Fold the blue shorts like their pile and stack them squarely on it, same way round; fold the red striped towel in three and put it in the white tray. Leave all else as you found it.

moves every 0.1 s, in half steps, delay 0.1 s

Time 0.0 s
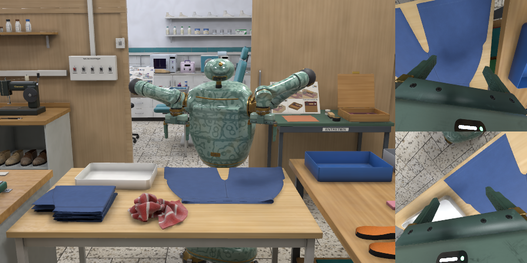C513 R471632761500600500592500461110e416568805 L578624723500600500592500462110e638552761

hold
B500500503
B501499509
B501499518
R500500500 L500500500 B501499528
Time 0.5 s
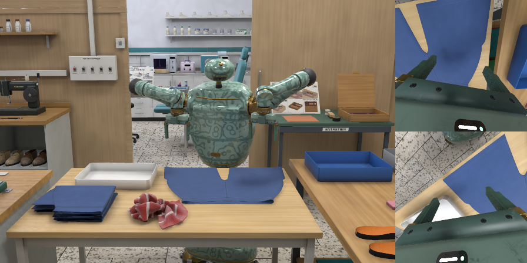C513 R473632759500600500593500464110e416568801 L581624724500600500593500464110e640552763

B502498537
B503497545
B503497553
B504497560
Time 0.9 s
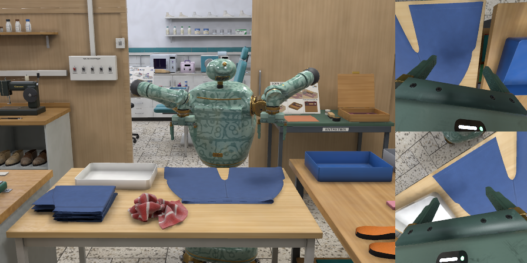C513 R484632750500600500597500476110e422568785 L595625730500600500597500477110e648552776

B504496566
B504496571
B505496576
B505496579
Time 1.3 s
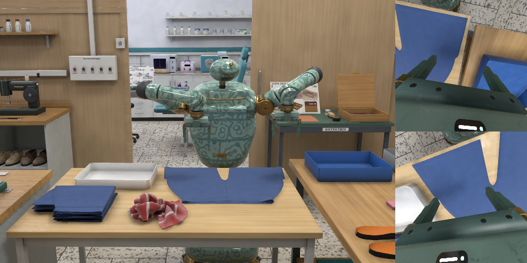C513 R500632740500600500600500494110e431568767 L613625741500600500600500495110e656552792

B505495581
B505495582
R499498503 B505496583
B505496581
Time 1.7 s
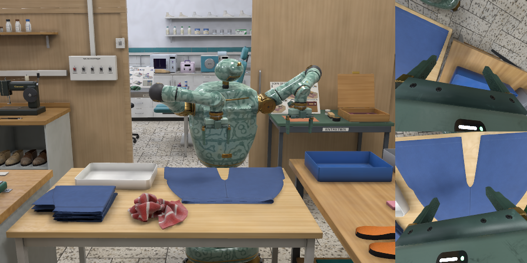C513 R524632733500600500598500519110e451568742 L634624760500600500598500519110e663552820

B505496579
B505496576
B504496572
B504496566
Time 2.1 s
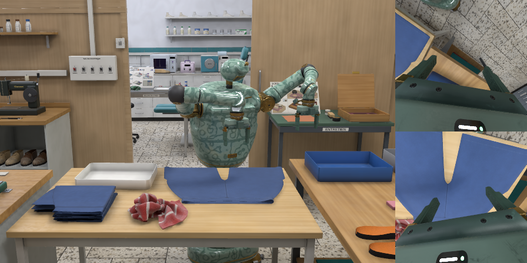C513 R552632731500600500590500543110e482568719 L651625786500600500590500544110e662552855

B504496560
B503497553
B502498545
B502498537
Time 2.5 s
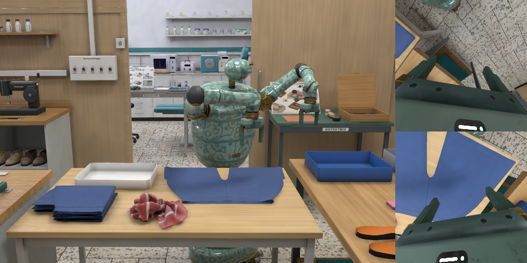C513 R569632734500600500582500557110e501568710 L657625804500600500582500558110e657552874

B502498529
B501499520
B501499510
hold
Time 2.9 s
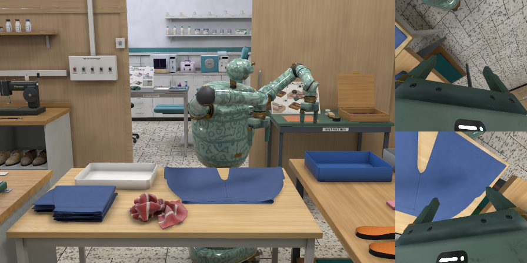C513 R575632735500600500578500562110e509568708 L659625811500600500578500563110e655552881

L498498501
hold
hold
hold
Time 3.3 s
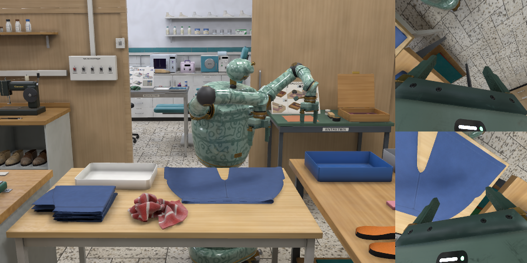C513 R575632735500600500578500562110e509568708 L659624811500600500578500563110e655552881

hold
R499506479500506500460
R500512458499510498460
R498518445497514499466
R499518441497514499500
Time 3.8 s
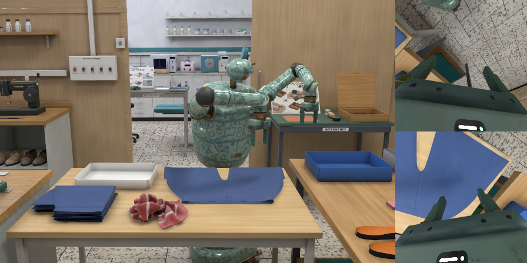C513 R575633729500600500581500558070e507570707 L659624811500600500578500563110e655552881

R500520434497516499500
R499522428497518499500
R499526419497520499500
R498528412497522499500
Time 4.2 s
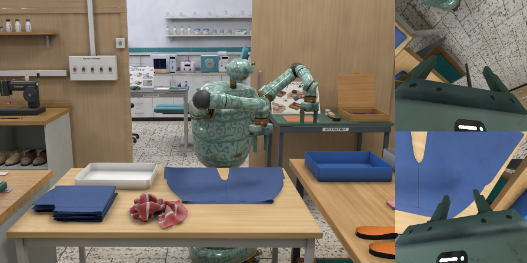C513 R574638714500600499588500548055e504574705 L659624811500600500578500563110e655552881

R498530408497524499500
R498530403496524500500
R499530401495524498500
R499530401495524498500
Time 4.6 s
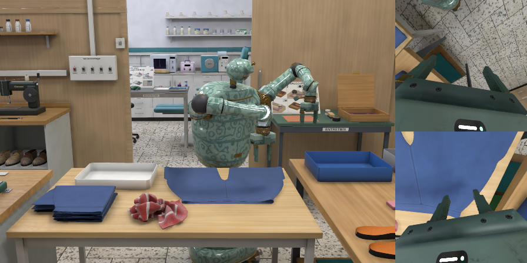C513 R574645694500600497595501531055e504578704 L659624811500600500578500563110e655552881

R499530405496524497500
R501528409496522497500
R500526416496520500500
R500524425496518500500
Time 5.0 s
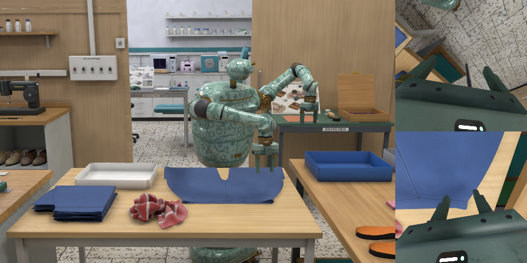C513 R573651676501600496599500517055e507583703 L659624811500600500578500563110e655552881

R501520433497516499500
R501516437496516497500
R502516444496514497500
R502514453497512499500
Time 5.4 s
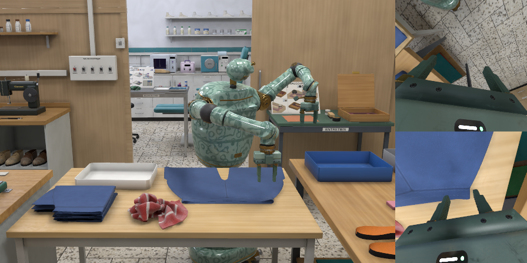C513 R573656659500600494600500502055e516589704 L659624811500600500578500563110e655552881

R502508472
hold
R500498500497500499500
hold
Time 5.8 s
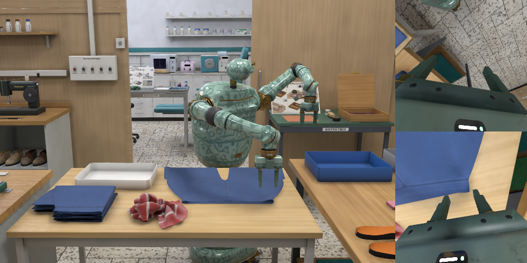C513 R573658654500600494600500498055e519591704 L659624811500600500578500563110e655552881

hold
R501498502
hold
R501496502
R501496502
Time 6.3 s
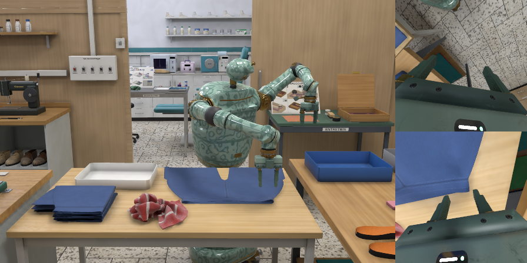C513 R573658654500600493600500498055e519591704 L659624811500600500578500563110e655552881

hold
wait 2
L501500502
L505500506498496501500
L511500510494492501500
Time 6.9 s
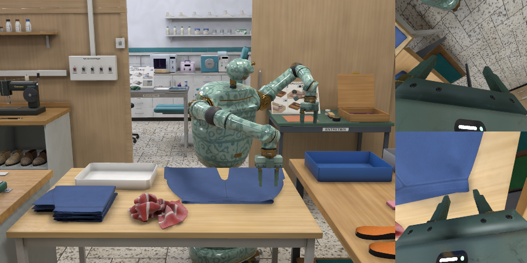C513 R573658654500600493600500498055e519591704 L659625811500600500578500563110e655553882

L516502515490488502500
R499498503 L519508517489486505500e498528538
L522512518487482506500e498534543
L522516518486480507500e500546547
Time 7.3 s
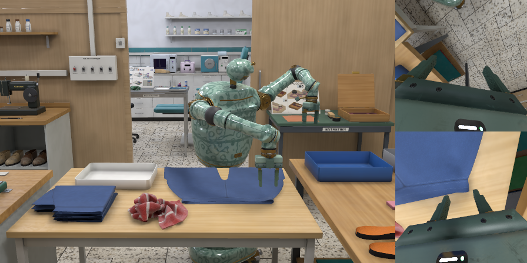C513 R573658655500600493600500498055e518591704 L663626814497600493571507570110e655560890

L518522516482480509500e503560547
L513532509481482511500e505572544
L505538497479484517500e508582536
L496544482480488518500e513592527
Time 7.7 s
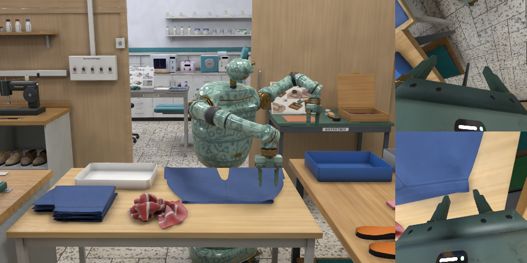C513 R573658655500600493600500498055e518591704 L666632817491597479560522577110e656575900

L485546467478492519500e518604509
L472548449478498519500e523606492
L458546429480504518500e528602471
L442540415483512521500e532602447
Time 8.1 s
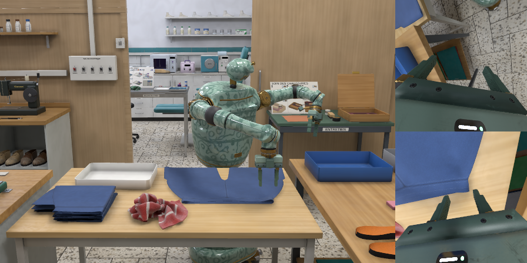C513 R573658655500600493600500498055e518591704 L662643808478590463552543574110e661597898

L426528400485522520500e537594418
L412522394489530519500e536582394
L400510392491536513500e534560375
L392502398496540506500e529536365
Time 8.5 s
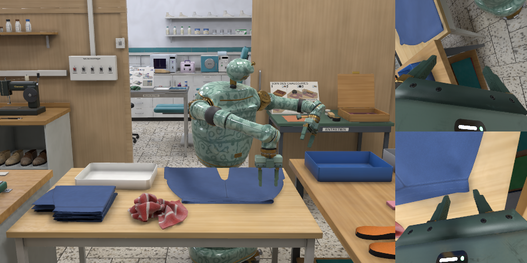C513 R573658655500600493600500498055e518590704 L645649786458582461557557560110e668615876

L388496409499544498500e521512357
L390494422501546488500e511490355
L398494438503544483500e499472359
L410496450504542476500e490456367
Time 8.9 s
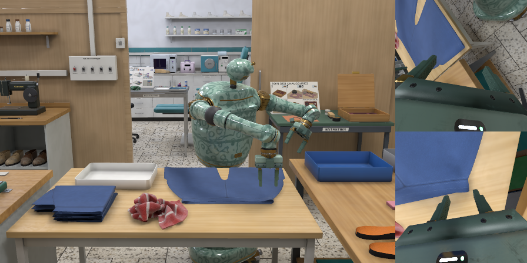C513 R573658655500600493600500498055e518590704 L624649769451583475572555541110e671616852

L422500462506538471500e482444378
L438504472506534466500e475436390
L453506480505530464500e468434405
L466506485506526466500e464434420
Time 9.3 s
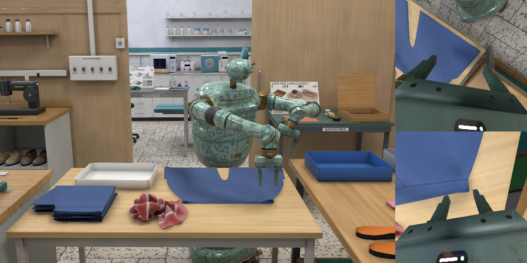C513 R573658655500600493600500498055e518591704 L606649760468594493593533517110e665601820

L477506489504522467500e461438432
L489504490503518470500e464446446
L495502494501514475500e470458461
L498502496501510479500e476466472
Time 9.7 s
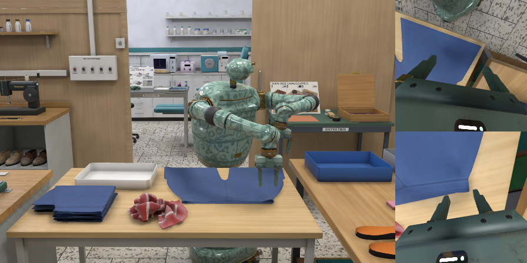C513 R573658655500600493600500498055e519590704 L602650757488599499599512503110e658591810

L501502497502506486500
L501498497500504491500
hold
hold
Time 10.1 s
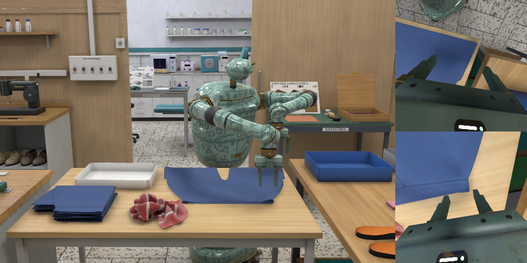C513 R573658655500600493600500498055e519590704 L602651756500600500600500498110e654586806

hold
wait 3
L497498504
hold
hold
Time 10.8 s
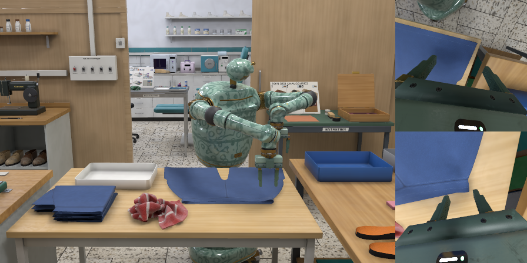C513 R573658655500600493600500498055e519590704 L602650756500600500600500498110e654586806

R498500501 L500502500500500500460
R496512500503500501500 L502518499500500500460
R491524500 L504536500500500500460
R491538500 L506552499500500500485
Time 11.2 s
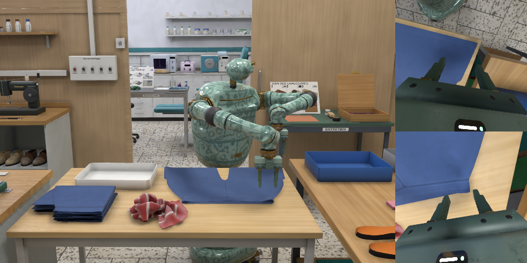C513 R572660655500600494600500498055e519592704 L602654756500600500600500498058e654589805

R491544500502500499500 L506562499
R494546501 L503568501
R496546500 L503566501
R498540501 L501556502
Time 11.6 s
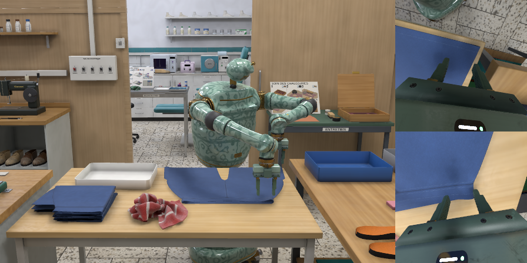C513 R571671654500600495600500498055e519598704 L604669756500600500600500498055e655598805

R500530500 L501544502
R498516501 L501524502
hold
hold
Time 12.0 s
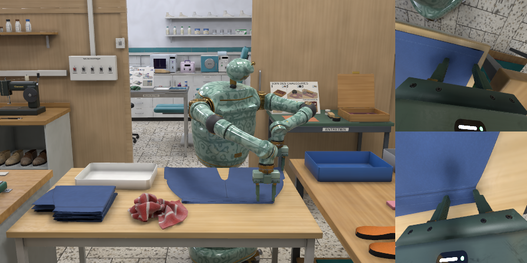C513 R571674654500600495600500498055e520600704 L604675756500600500600500498055e654603805

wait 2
R500506500 L498504501
R500508500 L498506501
R499508503 L500506500
L500506500501500502500
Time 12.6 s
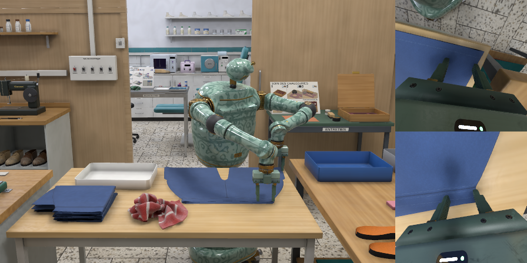C513 R571675654500600495600500498055e520600704 L604675756501600500600499498055e654603805

hold
hold
R500512500 L500508500
R500516500 L500512500
hold
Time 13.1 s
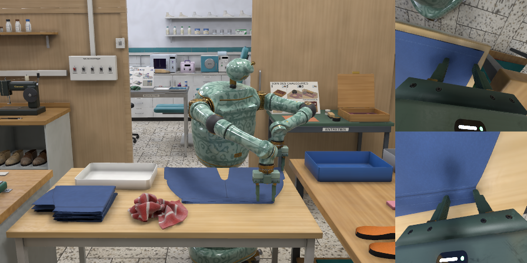C513 R571675654500600495600500498055e521601705 L604675756500600500600500498055e654603805

hold
R492510502500500500490 L491508500501500502490
R486504502500500500490 L487504500501500502490
R489502501502500499492 L487504502501500502490
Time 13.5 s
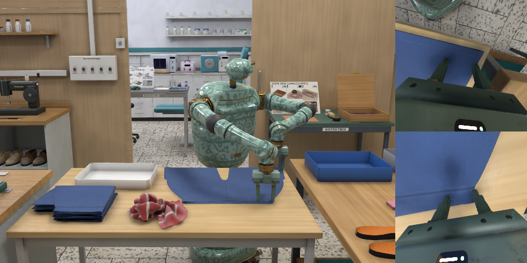C513 R570675655499600494600500498045e519600704 L603675756500600500600500498045e654603804

R493504499
R497504499500500500503
L498504501
hold
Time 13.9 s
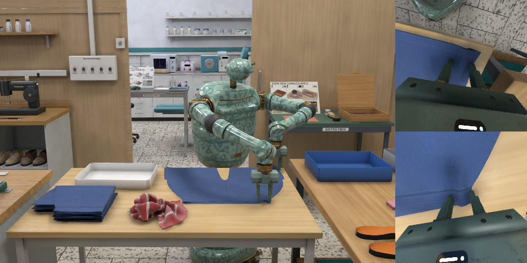C513 R569674655500600495600500498040e518600704 L602675756500600500600500498037e654603804

hold
L498504501500500500503
hold
hold
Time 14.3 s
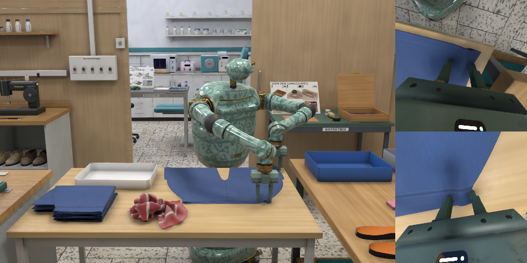C513 R569674654500600495600500498040e518600704 L602675756500600500600500498040e653603804

L501504502
R496504500500500500490 L496504502500500500490
R488504499500500500490 L489504501500500500490
R487504500500500500493 L487504502500500500490
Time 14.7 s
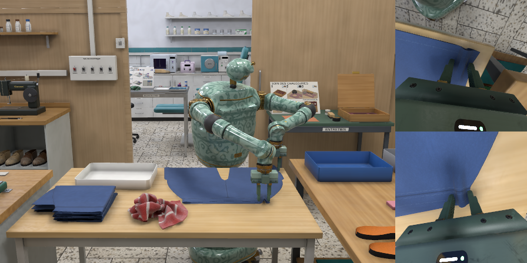C513 R568674655500600495600500498030e517600704 L601675756500600500600500498030e653603804

hold
L498504501501500502503
hold
hold
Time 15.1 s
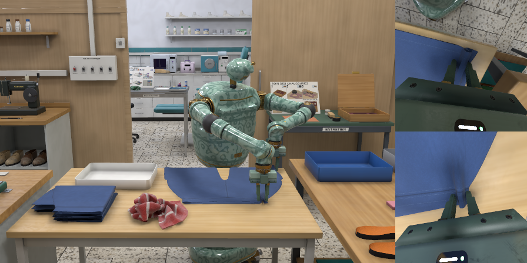C513 R567674655500600495600500498024e516600703 L600675756499600500600501498025e653603803

hold
R497504499500500500503
hold
hold
R497504499498500501497
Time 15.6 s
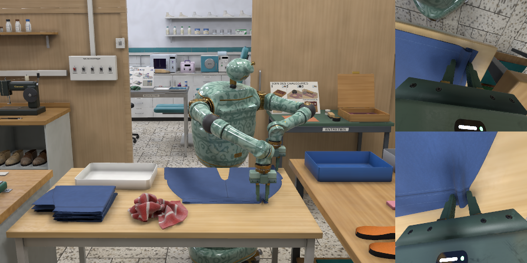C513 R567674655500600495600500498027e516600703 L600675756499600500600501498025e653603804

hold
hold
R493504499500500500489 L492504502502500499487
R487504500 L487504502
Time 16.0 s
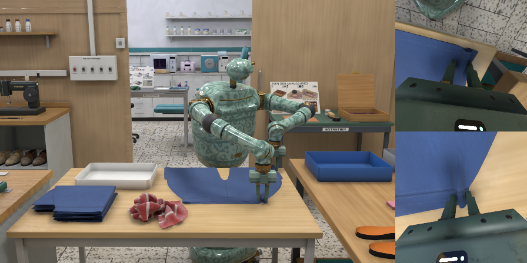C513 R567674655500600495600500498013e515599703 L600675756500600500600500498023e652603803

L489504501
L496504502500500500500
hold
R496504500
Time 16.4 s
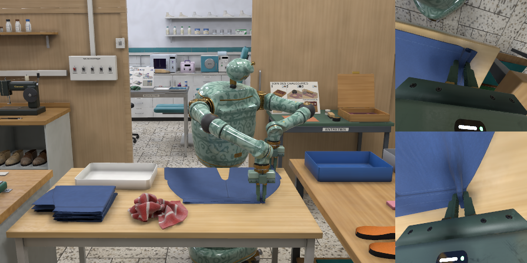C513 R566674655500600495600500498013e514599703 L599675756500600500600500498013e652603802

hold
hold
hold
R493504499500500500494 L496504502500500500493
R491504500500500500494 L492504502500500500493
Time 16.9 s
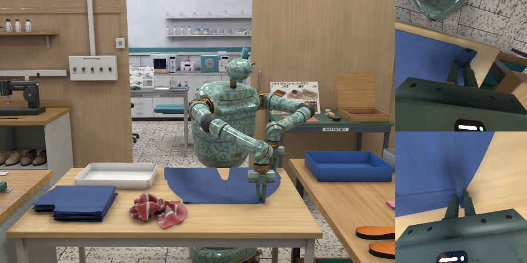C513 R566674655500600495600500498009e514599703 L598675756500600500600500498010e652603802

R493504499501500502495 L494504501500500500495
R496504500501500502495 L496504502500500500495
L498504501503500501495
hold
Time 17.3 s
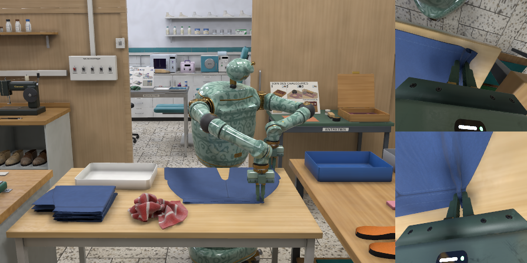C513 R565674655500600495600500498008e513599703 L598675756500600499600500498009e651603802

L499504503500500500500
L499504503
hold
L498500501
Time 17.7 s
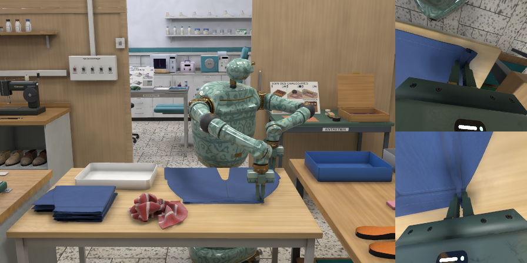C513 R565674655500600495600500498008e513599703 L598675756500600499600500498009e651603802

R496496497496500497500 L498486501
R496488497495500494500 L496468502
R495480498494500492500 L495454503
R494474501493500490500 L492446502
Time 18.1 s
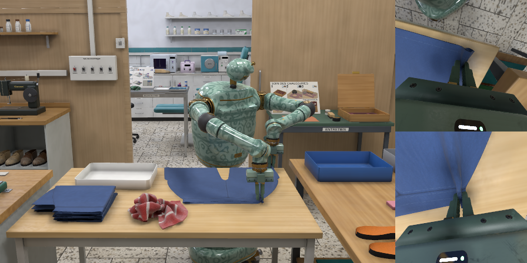C513 R564672654504600492600496498008e509597702 L597669756500600499600500498008e652598802

R492468502490500487500 L487440502
R490468502489500485500 L483434501
R485468501489500481500 L479434501502502495500
R485468501488498479500 L474438501502500490500
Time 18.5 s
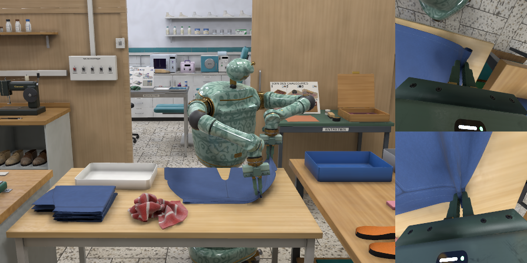C513 R562666655514598484599485499008e497594702 L594656756501600500600499498008e649588800

R482472500489498481500 L468446502500500491500
R481476502490500483500 L466452503501500493500
R481478502490500485500 L470460501501500493500
R483482501492500488500 L472468502
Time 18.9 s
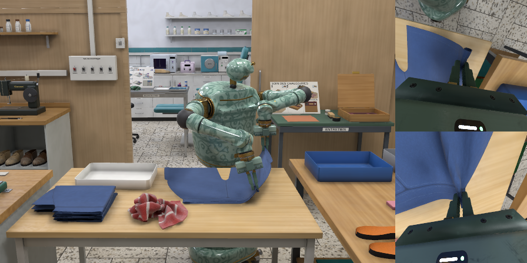C513 R559660655527593476596473501008e484593704 L587645756507600500600493498008e642577796

R488492499495500494500 L483482501499500498500
R497498499
R501500502500500500500 L501500502
hold
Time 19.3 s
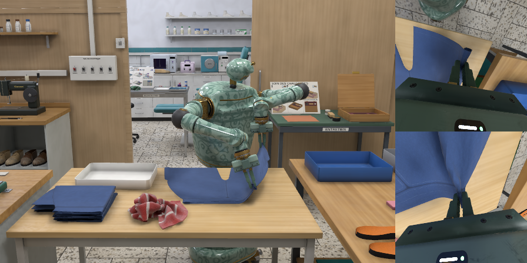C513 R557659655529592474595470502008e481594704 L585643756508600500600492498008e640575795

R498498501
hold
hold
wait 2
B498498500
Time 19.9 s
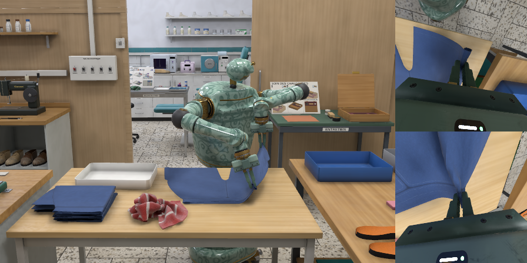C513 R557659655530592474595470502008e480593704 L585643756508600500600492498008e640575795

B494493500
B488486500
B483479500
B478473500
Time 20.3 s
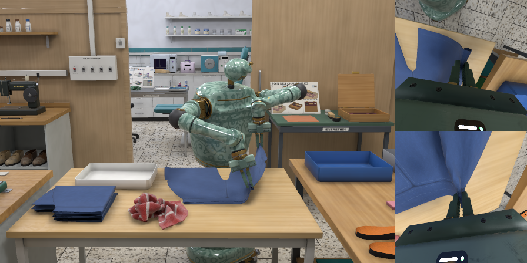C513 R550659655529592474595470502008e473593705 L578643757508600500600492498008e633575796

B474469500
B472466500
B471465500
B471465500
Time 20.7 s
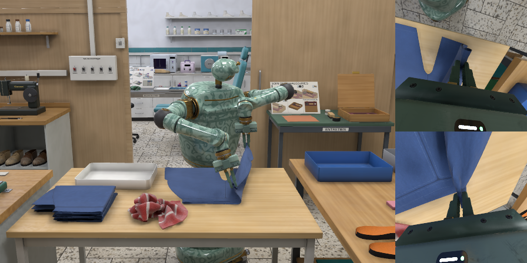C513 R532659655530592474595470502008e455593705 L559643757508600500600492498008e615575796

B472466500
B474469500
B478474500
B483480500
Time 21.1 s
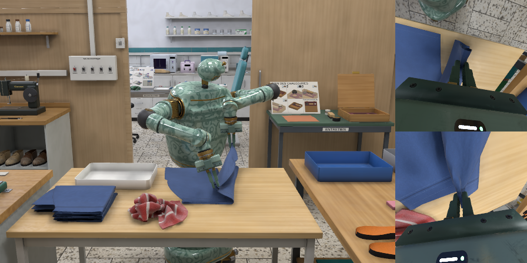C513 R516659655530592474595470502008e441594705 L543643757508600500600492498008e601575796

B489487500
B495494500
hold
hold
